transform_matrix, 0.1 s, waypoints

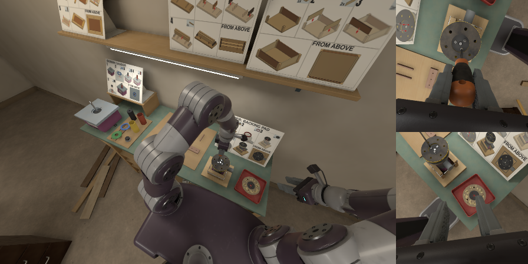R 324 -245 380, 33 47 -82, 82 -58 -1, 44. L 398 62 330, 1 0 -100, -99 -12 -1, 33. Base. Camera 10 30 975, 55 25 -80, 42 -91 0
right matrix: 0.478 0.816 0.327 0.324 0.666 -0.579 0.472 -0.245 0.574 -0.008 -0.819 0.380; gripper: 0.044
left matrix: 0.121 -0.993 0.008 0.398 -0.993 -0.121 -0.004 0.062 0.005 -0.007 -1.000 0.330; gripper: 0.033
base: 0.000 0.000 0.000

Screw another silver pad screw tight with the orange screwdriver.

right matrix: 0.466 0.820 0.331 0.324 0.667 -0.572 0.477 -0.244 0.581 -0.001 -0.814 0.380
left matrix: 0.587 -0.809 0.008 0.398 -0.809 -0.587 0.001 0.061 0.004 -0.007 -1.000 0.330; gripper: 0.000
base: 0.000 -0.001 0.000
